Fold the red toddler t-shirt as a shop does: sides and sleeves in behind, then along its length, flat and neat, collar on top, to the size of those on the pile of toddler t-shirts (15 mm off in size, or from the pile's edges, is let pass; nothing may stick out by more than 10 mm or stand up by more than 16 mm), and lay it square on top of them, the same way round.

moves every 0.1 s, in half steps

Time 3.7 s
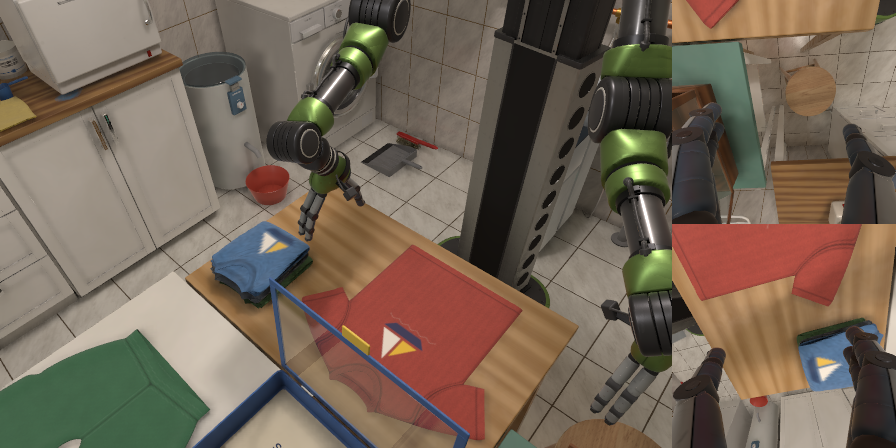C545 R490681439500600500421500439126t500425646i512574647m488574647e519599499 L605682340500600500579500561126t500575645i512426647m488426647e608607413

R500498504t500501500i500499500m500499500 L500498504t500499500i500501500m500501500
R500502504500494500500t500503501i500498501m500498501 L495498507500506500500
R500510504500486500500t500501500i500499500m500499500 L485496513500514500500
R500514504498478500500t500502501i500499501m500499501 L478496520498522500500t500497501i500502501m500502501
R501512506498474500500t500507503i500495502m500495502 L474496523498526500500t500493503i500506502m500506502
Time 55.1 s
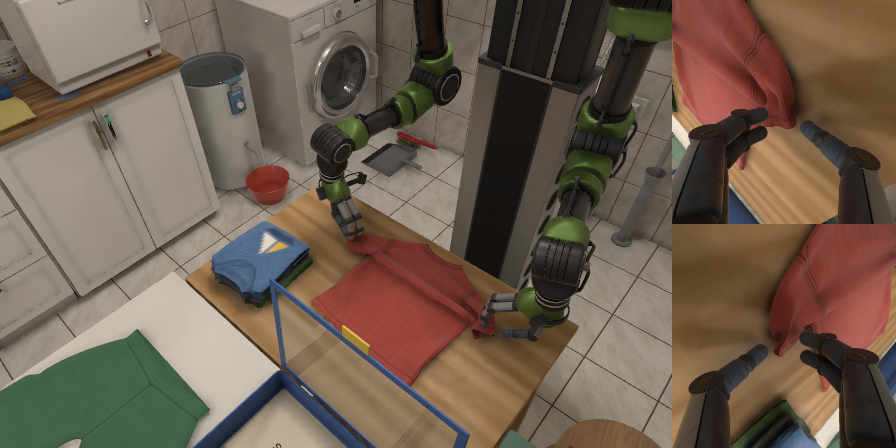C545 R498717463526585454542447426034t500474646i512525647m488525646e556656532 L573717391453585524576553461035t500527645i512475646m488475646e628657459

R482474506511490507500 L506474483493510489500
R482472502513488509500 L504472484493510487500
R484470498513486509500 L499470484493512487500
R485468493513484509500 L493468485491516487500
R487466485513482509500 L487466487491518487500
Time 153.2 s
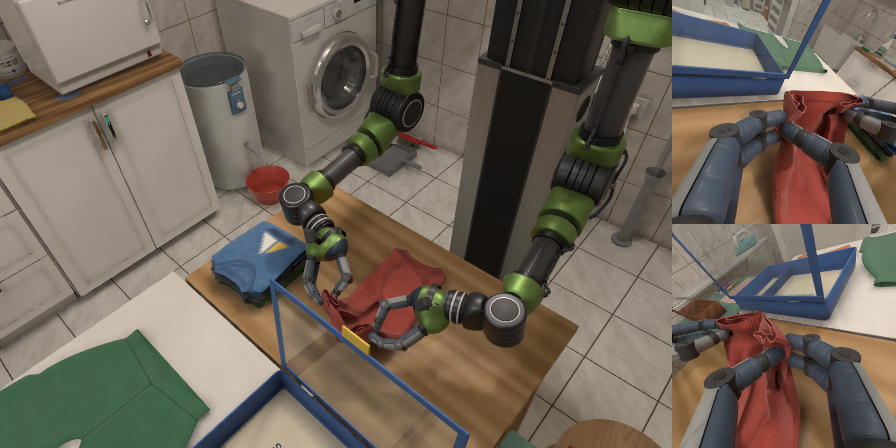C545 R486701399499537407405527512000t500493641i512508644m488508644e530659509 L509701378409537483472473592000t500503640i512493644m488493644e615660437

R516480525469486517500 L520480524478512526500
R518480524471486517500 L520480524478512524500
R518482522473488517500 L520480522480512524500
R516482523475488516500 L520484522480512522500
R516484523477488516500 L518484522482510520500
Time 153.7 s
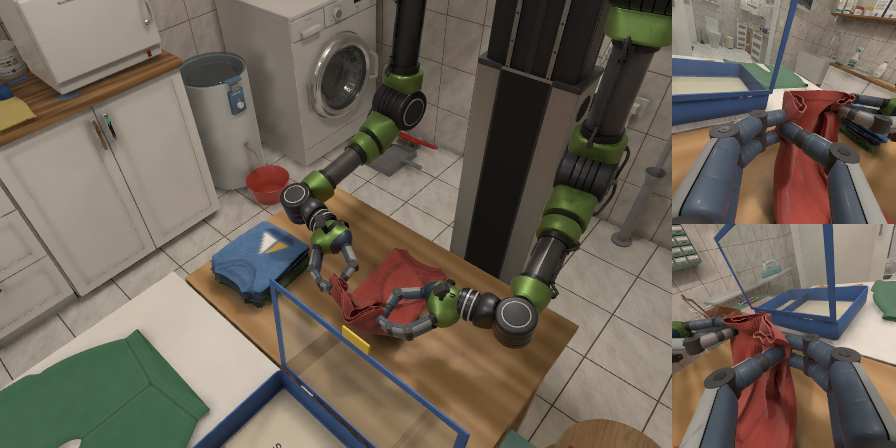C545 R490696404505517402401516498000t500493641i512508644m488508644e531659511 L513696383402517488485484598000t500503640i512494644m488493644e617660439

R516484521479490514500 L518484522482508518500
R516486519481492512500 L516486521483508516500t500482489
R511490513487494509500 L511490513489506511500
Li500517491
hold
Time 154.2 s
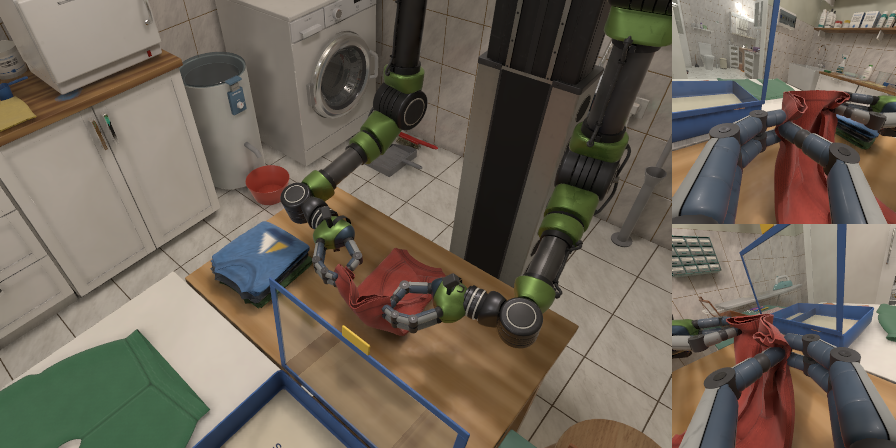C545 R492694407509507401401508492000t500493641i512508644m488508644e532659512 L516694386401508491490492599000t500503640i512494644m488493644e618660441

hold
hold
L502498502
hold
hold
L502498502
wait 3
R507496511494498505500 L509496509494502505500
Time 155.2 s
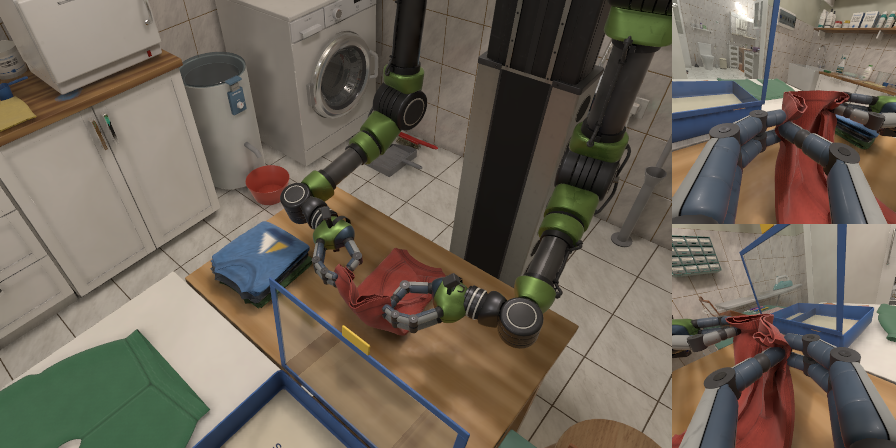C545 R492694407509507401401507492000t500493641i512508644m488508644e532659511 L516694386401507491490492599000t500503640i512494644m488493644e618660441

R512492519489496507500 L516492519489502509500
R517490527485496511500 L522490524485504511500
R519488528483494514500 L525490526483504514500
R521490528483494516500 L525492526483506516500
R521492530481494516500 L525492528481506516500
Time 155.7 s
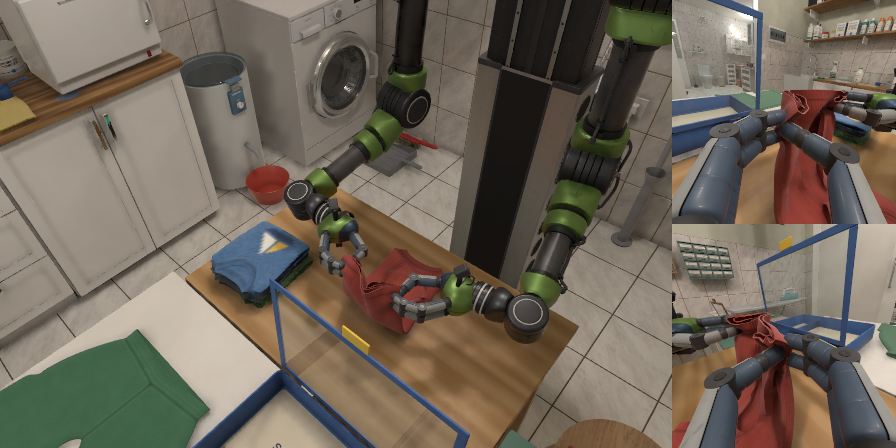C545 R496692412513497401401497487000t500493641i512508644m488508644e534660514 L521692392400497494494503600000t500503640i512494644m488493644e620660444

R523494530481492516500 L527494530479508516500
R523496532480492518500 L527496532479508516500
R523498534480490518500 L529498531477510516500
R525500536480490520500 L529500533477512516500
R526504538480488520500 L531504535475512516500
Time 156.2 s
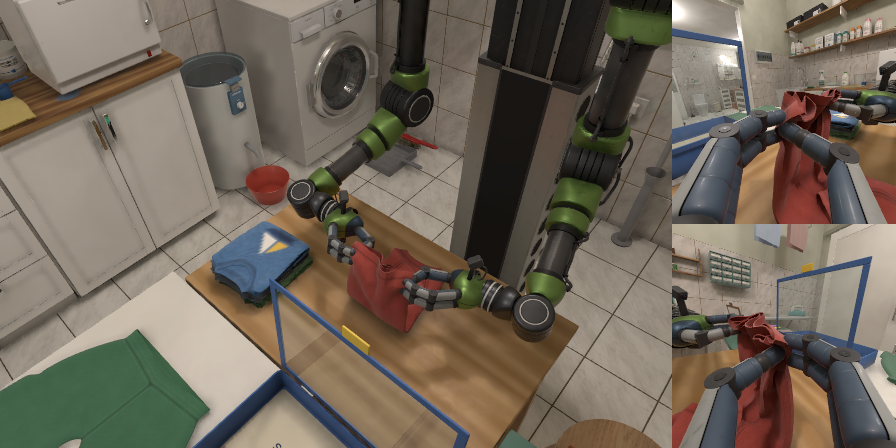C545 R501691420521484403403481483000t500493641i512508644m488508644e536660515 L527691399401484503500519598000t500503640i512494644m488493644e621659447

R528506538478488522500 L532506537473514517500
R528508538478486522500 L532508537471514515500
R528510538478484524500 L529510535471516515500
R525512536480484524500 L529512533471516513500
R523512534482484526500 L527512532471518511500
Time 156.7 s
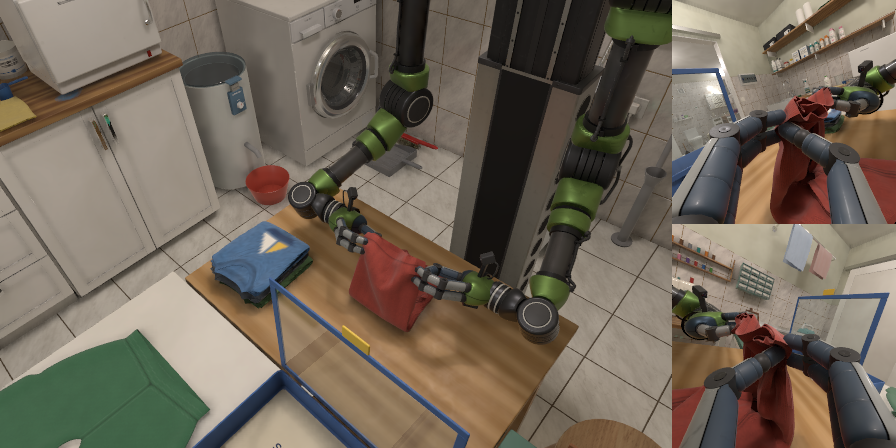C545 R507693428535473410411461477000t500493641i512508644m488507643e536660515 L534693407405476518507540591000t500503640i512494644m488493644e621659448

R521514530484482526500 L525512530469520509500
R519514526484482528500 L523512526469522507500
R518514524487480529500 L520512522466522505500
R516514523487480531500 L518514520466522503500
R516514521489478531500 L518514520466522501500
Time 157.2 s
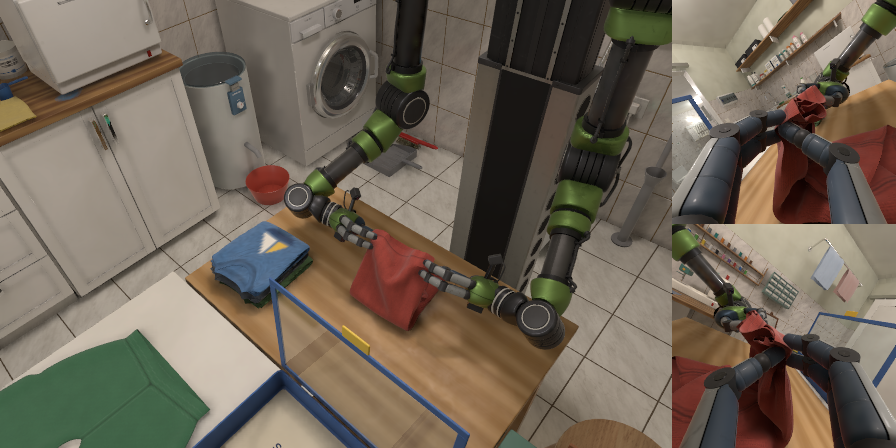C545 R511697434553474419426440471000t500493641i512507644m488507643e534660513 L538697412411479539519562576000t500503640i512494644m488493644e620659446

R514516519491478533500 L516514519466524501500
R514516517493478535500 L516516519466522499500
R512516517495480535500 L514516517466522497500
R512514517497480534500 L514516517465520495500
R512516517499480536500 L514516517465520495500
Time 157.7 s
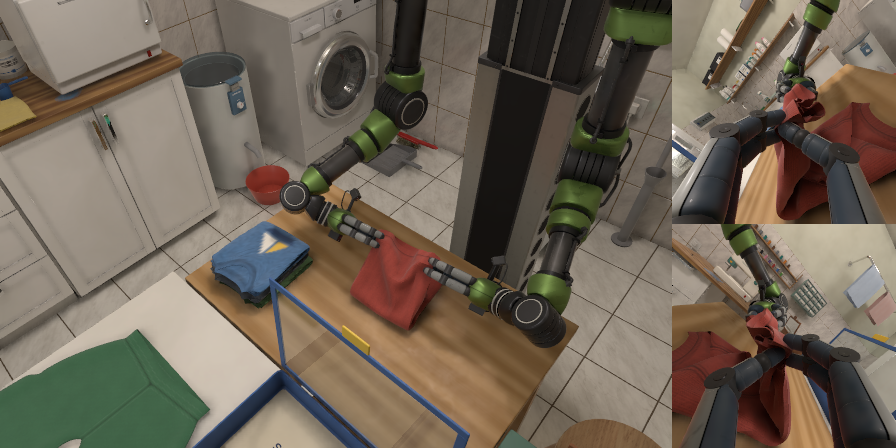C545 R514701438571486430449422464000t500493641i512507644m488507643e533660513 L542701417419493558531579553000t500503640i512494644m488493644e620659445

R512516517499480536500 L514516517465520495500
R511516515499482536500 L514516517465518493500
R511514515501482536500 L513516515465516493500
R511514515501484536500 L512516517467514493500
R511514515503484536500 L511514515467514491500
